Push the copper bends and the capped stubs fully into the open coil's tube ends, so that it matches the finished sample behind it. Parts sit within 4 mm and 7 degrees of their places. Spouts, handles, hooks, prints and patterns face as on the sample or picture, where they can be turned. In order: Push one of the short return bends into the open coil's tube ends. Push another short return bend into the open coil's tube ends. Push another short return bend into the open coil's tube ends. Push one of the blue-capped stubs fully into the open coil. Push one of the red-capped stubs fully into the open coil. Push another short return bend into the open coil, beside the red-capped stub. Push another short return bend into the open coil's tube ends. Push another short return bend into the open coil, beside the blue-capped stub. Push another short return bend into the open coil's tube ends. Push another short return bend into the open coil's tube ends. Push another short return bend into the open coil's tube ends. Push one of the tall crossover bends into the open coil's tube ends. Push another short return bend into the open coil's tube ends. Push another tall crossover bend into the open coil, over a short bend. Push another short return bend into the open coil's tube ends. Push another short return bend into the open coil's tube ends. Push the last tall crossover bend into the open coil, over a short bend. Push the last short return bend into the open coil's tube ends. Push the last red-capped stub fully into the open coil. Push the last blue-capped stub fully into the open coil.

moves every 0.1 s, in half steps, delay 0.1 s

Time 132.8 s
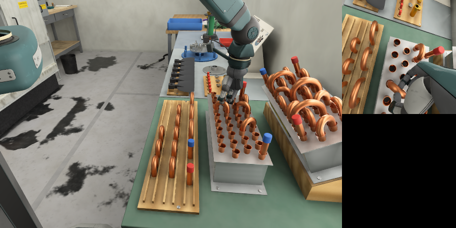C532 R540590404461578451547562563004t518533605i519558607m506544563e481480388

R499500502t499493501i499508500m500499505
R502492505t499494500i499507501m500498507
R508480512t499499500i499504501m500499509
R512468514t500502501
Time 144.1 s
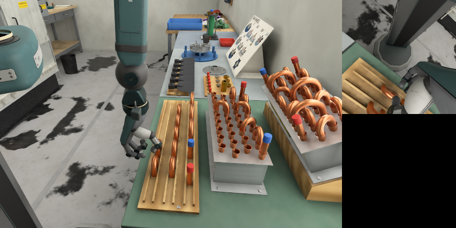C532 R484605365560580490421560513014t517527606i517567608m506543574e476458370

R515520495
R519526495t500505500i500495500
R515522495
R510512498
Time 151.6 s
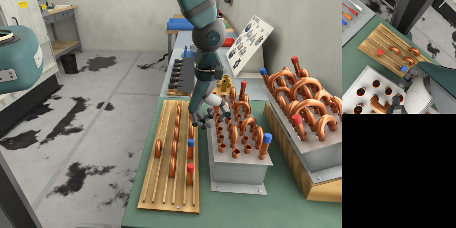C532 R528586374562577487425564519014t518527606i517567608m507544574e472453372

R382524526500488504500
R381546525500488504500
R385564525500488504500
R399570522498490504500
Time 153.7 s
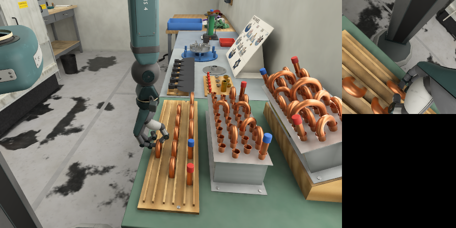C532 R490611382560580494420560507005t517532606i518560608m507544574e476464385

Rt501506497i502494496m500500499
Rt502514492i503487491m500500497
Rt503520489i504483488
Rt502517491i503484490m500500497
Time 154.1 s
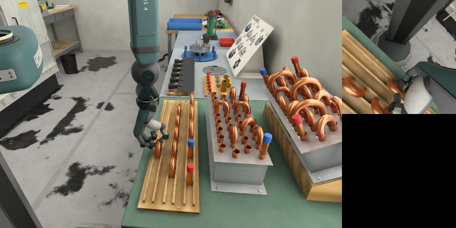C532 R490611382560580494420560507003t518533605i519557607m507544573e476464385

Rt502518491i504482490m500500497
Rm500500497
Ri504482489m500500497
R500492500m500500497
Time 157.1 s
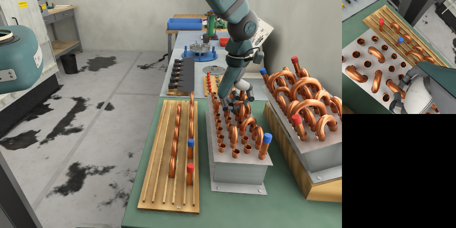C532 R553585393561579493422562510002t518535605i518557608m507545563e479468382

R501510498
R500508500
hold
hold
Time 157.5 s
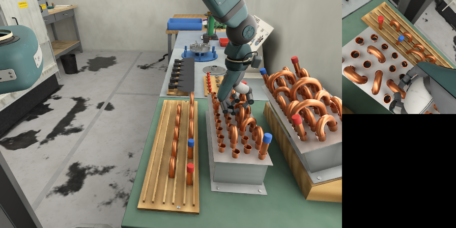C532 R553587393562578493423563511002t518535605i518557608m507545563e479469382

hold
R498506499
R498510499
R500518500
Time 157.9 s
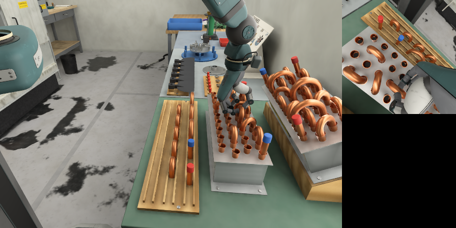C532 R553587393562578493423563511002t518534605i518557608m507545563e479469382

R500524500
R498528499500500500500
R498530499
R496526498
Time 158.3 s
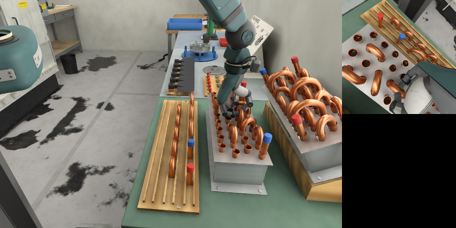C532 R553590393563578493423563511002t518534605i519557607m507545563e480471382

R497526497
R499528497
hold
hold
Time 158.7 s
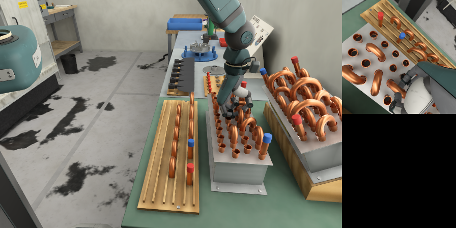C532 R553590393563577493423563511002t518534604i519557606m507545563e480472382

R499520497t501509497i502491496
R498514499t500501500i500499500
R500508500t500498500i500501500
R501504498t499495500i499503500
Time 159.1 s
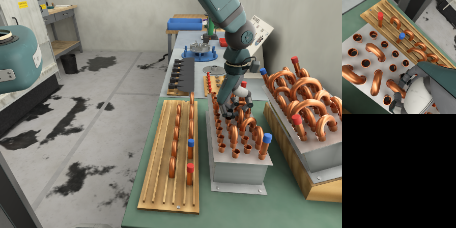C532 R553590393563578493423563511002t518534604i520557607m507545563e480471382

R501502498t499493502i499507500m500499503
R498498499t499493503i498508500m500499506
R491490501t500497502
R484482502t500501500i499503501m500500506
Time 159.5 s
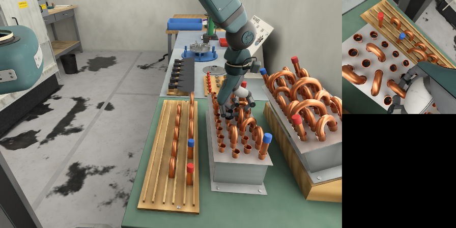C532 R553590393562578493423563511012t517527606i518564607m507544565e480471382

R481478503i500500501m500500506
R481480505
R474488511
R461494520t500499500i500501500
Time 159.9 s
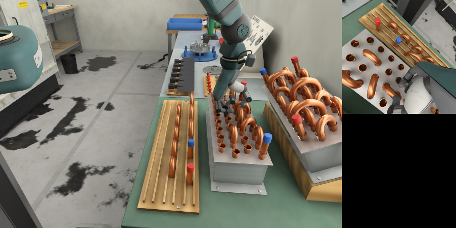C532 R549586394562578493423563511012t517528606i517566608m507543573e478466382

R436500534499498502500m499500501
R415502547
R401512554499498502500
R394526555498496504500
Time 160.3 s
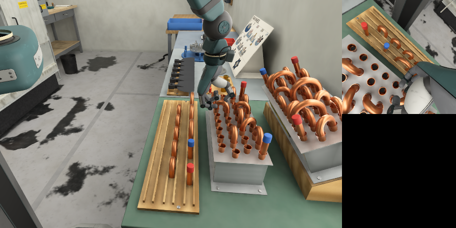C532 R536585401562578493423562511013t517527606i517567608m506543574e472459387

R393550557498496504500
R396566556498496504500
R408570548
R428564537499498502500
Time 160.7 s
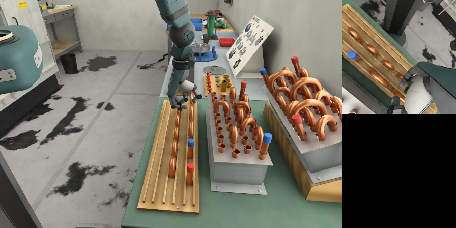C532 R513595413560579494421561508014t517527606i517567608m506543574e468458398

R456544523
R477522512
R492508503
R497502501
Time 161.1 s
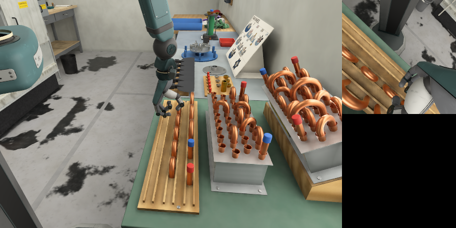C532 R502605419560580494420560507014t517527606i517567608m506543574e467464405

R500500500
hold
hold
R504504500
R509510499
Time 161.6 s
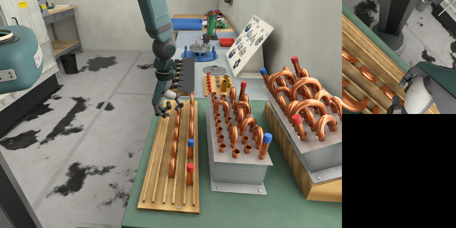C532 R502606419560580495420560507014t517527606i517567608m506543574e466464406

R516518498
R520524498t500505500i500495500
R516522498
R509514499i500495500
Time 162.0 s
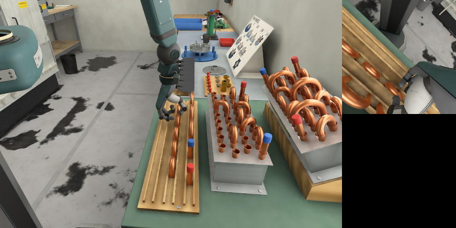C532 R505610419560580495420560507011t517529606i517565608m506543574e469468405

Ri501495500
Ri500495500
Rt500501500i500495500
Rt500502500
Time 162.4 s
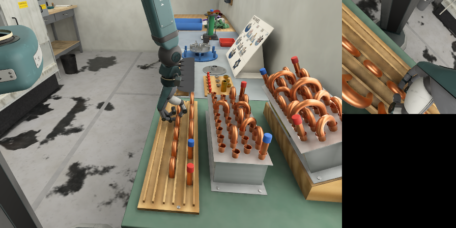C532 R506611419560580495420560507005t517532606i518560608m506543574e470470405

Rt501502499i501496498
Rt501510495i502490493m500500498
Rt502516491i504483489m501500497
Rt502518490i504483489
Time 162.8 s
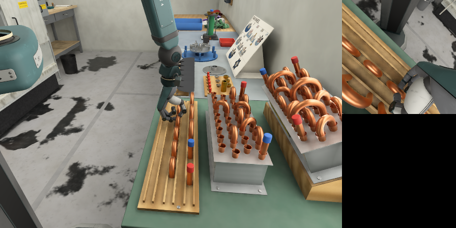C532 R506611419560580495420560507002t518534605i518558607m506543573e470470405

Rt502519490i504482489m500500497
Ri504482489m500500497
Rm500500497
R500494500m500500497
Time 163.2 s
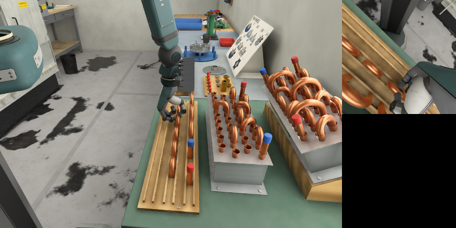C532 R506611419560580495420560507002t517534606i518558608m506543569e470470405

R502482501
R507456499t503519489m500500497
R516430498
R542410498m500500497
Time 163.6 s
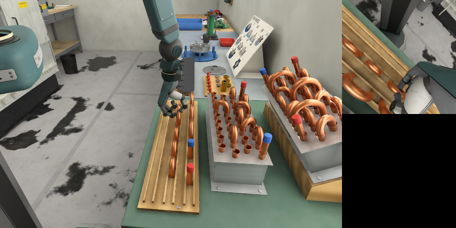C532 R507604418560580495420560507001t517534606i518558608m506543566e468466404

R570398499
R596402499
R614412498m500501499
R616442497
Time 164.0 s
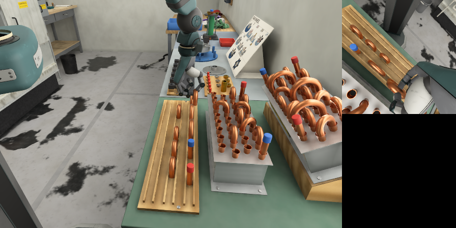C532 R524583418560580495420560507001t517534606i518558608m506543564e466455398

R608476496
R584512497
R555536499
R526534500
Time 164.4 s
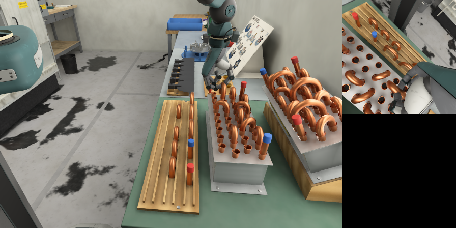C532 R545580418559580494420560507002t517534606i518558608m506544563e472464394

R509520499
R502508501
hold
hold
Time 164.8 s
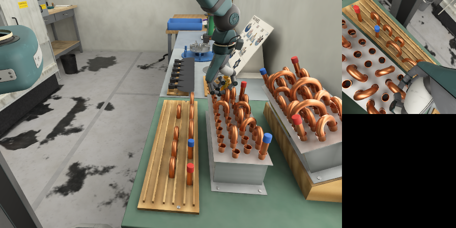C532 R547584418560580495420560507002t517534606i518558608m506544563e475470395

hold
R498502499500502500500
R499504497500504500500
R501508498500504500500
R500510500500504500500
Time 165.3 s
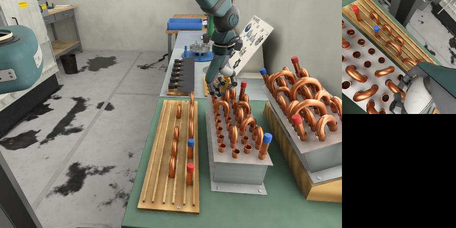C532 R547584418560580494421560508002t517534606i518558608m506544563e475470395

R498512499500504500500
R498512499
R500508500
R500506500
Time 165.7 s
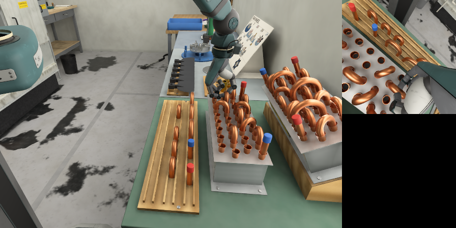C532 R547587417560580492421560510002t517534606i518558608m506544563e476472395

hold
hold
R498506499
R498510499
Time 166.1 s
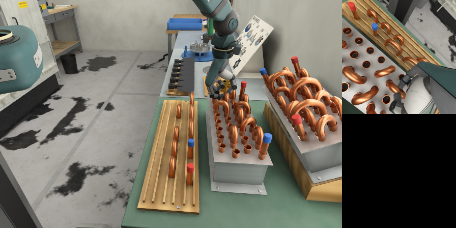C532 R547587418560580492421560510002t517534606i518558608m506544563e476472395

R498516499
R498522499
R498528499
R499530497
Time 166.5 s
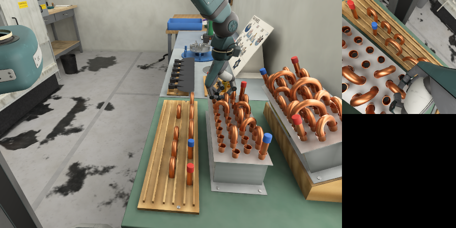C532 R547589418560580492421560510002t518534605i519557607m506544563e476473395

R499526497
hold
R497526497
hold
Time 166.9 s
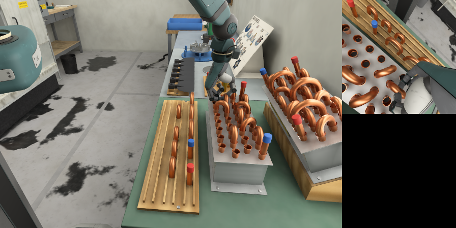C532 R547590418560579492421561511002t518534604i519557606m506544563e477474395

hold
R499520497t501510496i502491495
R499514497t500501500i500499500
R498508499t500498500i500502500
R500504500t500495502i499503500
R500502500t500493502i499507500m500499503
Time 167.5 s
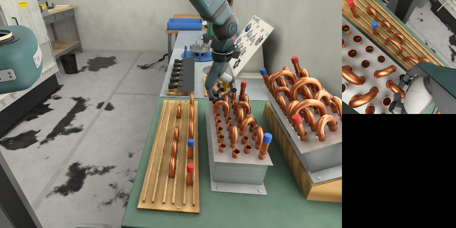C532 R547590418560580492421560510003t518533605i519558607m506544563e477474395

R498500499t499493502i498508500m500500506
R493490501t499495500i499506501m500498507
R487480501t500501500i500502501m500500506
R483476504m500500505
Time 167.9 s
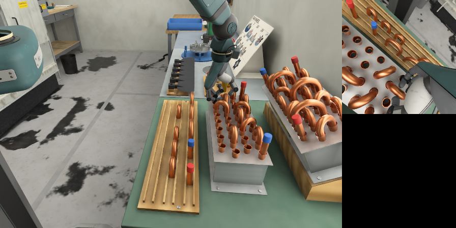C532 R546589418560580492421560510015t517525607i517566607m506543568e476473395

R482480506m500501504
R478488517
R472496531t500499500i500501500
R457500556500498500500
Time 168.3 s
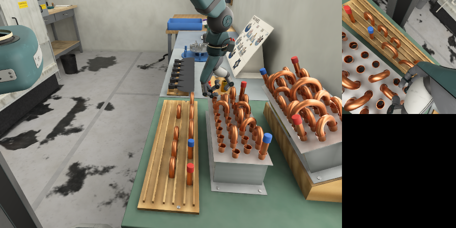C532 R542585420560580492421560510012t518528607i518566608m506544574e473468396

R439506576500496500500
R429518590500496500500
R429536591499496502500
R434552583
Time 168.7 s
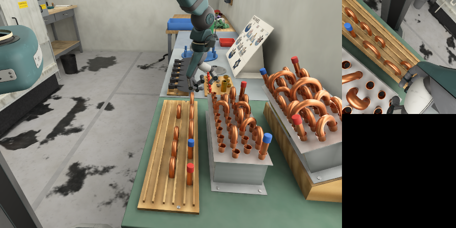C532 R530587435560580494421560509014t517527607i518567608m506544574e468466405

R444560570500498500500
R465546546
R482528523
R492512508
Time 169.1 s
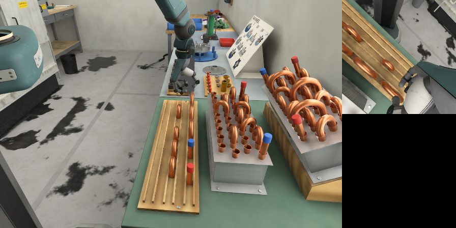C532 R518598450560580494420560507014t517527607i518567608m506544574e464474416

R497504501
hold
hold
R504504500
R509508499
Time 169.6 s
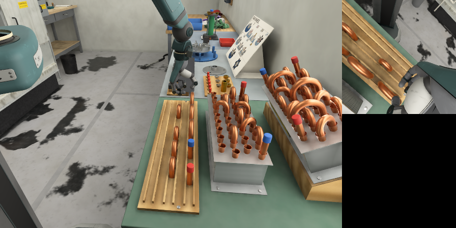C532 R517600451560580494420560507014t517527607i518567608m506544574e464475417

R515518500
R522524500t500505500i500495500
R518522499
R509512499i500495500
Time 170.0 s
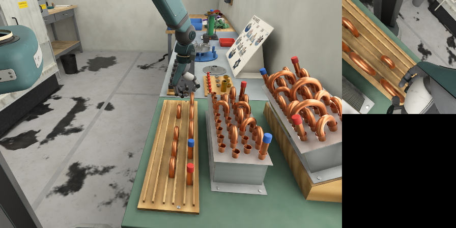C532 R520603451560580494420560507013t517527607i518566608m506544574e465480417

R503504499i500495500
Rt500502500i501495500
Ri501495500
Ri500499500
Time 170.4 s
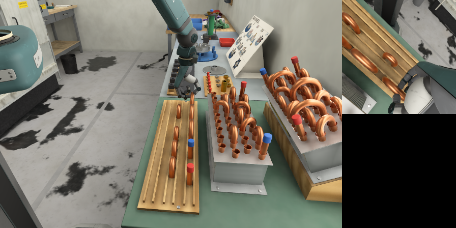C532 R521605451560580494420560507005t517532607i518560608m506544574e466482416

R500500500t501506496i501493496m500500499
Rt502514492i503487491m500500497
Rt502519488i504482487
Rt502517490i504483489m500500497
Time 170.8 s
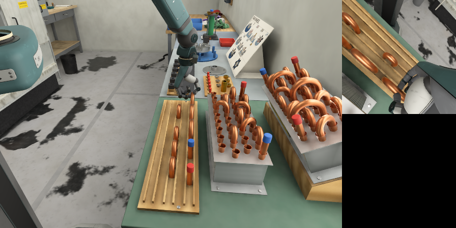C532 R521605451560580494420560507003t518533606i518558608m507544573e466482416

Rt502519490i504481489m500500497
Ri504481488m500500497
Rm500500497
R500494500m500500497
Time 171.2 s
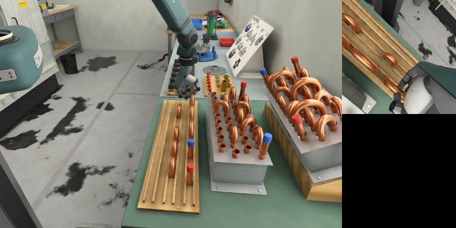C532 R521605451560580494420560507002t518534606i518558608m507544569e466482416

R501482498
R505456493500508500500m500500497
R513430486500520500500
R526408470500542500500
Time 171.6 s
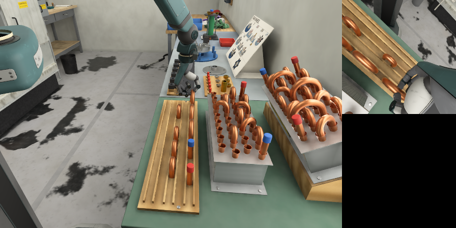C532 R522600451560580493421560509002t518534606i519558608m507544566e466478416

R537396453500566500500m500501498
R547394442500582500500
R553400436500590500500
R557422433500594500500
